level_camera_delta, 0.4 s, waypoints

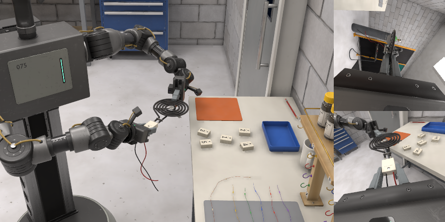R -67 831 1229, 50 39 77, 83 3 -56, 35. L 32 825 1425, -21 -2 -98, 3 -100 1, 5. Camera 952, 0 52 85, 100 0 0

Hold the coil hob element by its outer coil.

R509499515500498500482 L495499493499500501495
